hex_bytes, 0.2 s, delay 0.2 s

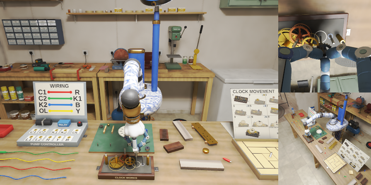R -11 529 635, 9 99 4, 83 -6 -55, 8, tips 0 -12 131, 11 5 132, -9 7 132. Base. Camera 651, 0 38 93, 100 0 0

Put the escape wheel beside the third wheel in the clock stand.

8057FD81E800800800FFF800800800804813802800800800800800800
